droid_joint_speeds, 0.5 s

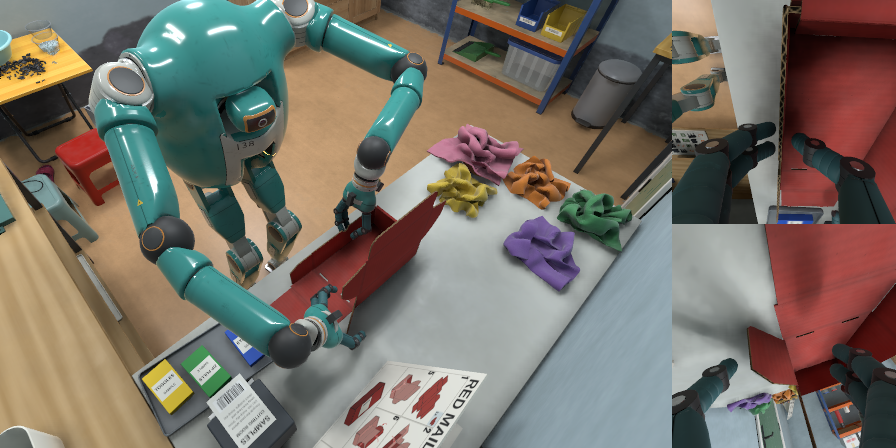R joints 70 37 -41 41 105 -83 -160, 597 -151 836, -9 70 -71, -96 13 25, 98, tips 0 -58 146, 12 58 147, -12 57 147. L joints 79 44 -70 101 -100 71 68, 448 29 835, 0 -27 -96, 100 -6 2, 16, tips 0 17 145, 12 -16 146, -12 -16 146. Torso joints 463. Base. Camera 823 -435 1633, -41 45 -79, 72 69 2

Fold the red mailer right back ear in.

[-0.03, 0.01, 0.00, 0.09, -0.01, 0.03, 0.05, 0.21, 0.000, 0.000, 0.000, 0.000, 0.000, 0.000, 0.000, 0.000, 0.000, 0.00, 0.00, 0.00, 0.00, 0.00, 0.00, 0.00, 0.99, 0.000, -0.012, 0.000, 0.000, 0.011, 0.000, 0.000, 0.013, 0.000, 0.000, 0.000, 0.000, 0.000]
